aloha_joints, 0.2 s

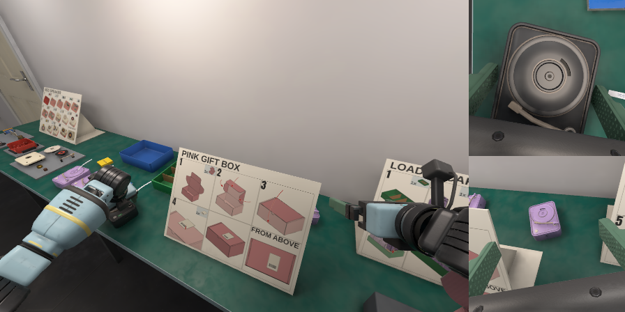R joints 80 55 -48 139 33 -87 -119, 514 -225 261, 82 8 -56, 9 -100 -1, 110. L joints 68 39 -30 72 23 -89 -111, 611 496 26, 21 39 -90, 87 -49 -1, 104. Torso joints 404. Base. Camera 203 12 569, 83 11 -55, 13 -99 0
[1.183, 0.672, -0.516, 1.260, 0.397, -1.557, -1.933, 0.95, 1.390, 0.959, -0.830, 2.435, 0.574, -1.517, -2.072, 1.00, 0.404, 0.000, 0.000, 0.000]

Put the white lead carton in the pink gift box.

[1.184, 0.672, -0.516, 1.260, 0.397, -1.558, -1.933, 0.70, 1.390, 0.959, -0.830, 2.434, 0.574, -1.517, -2.072, 1.00, 0.404, 0.000, 0.000, 0.000]
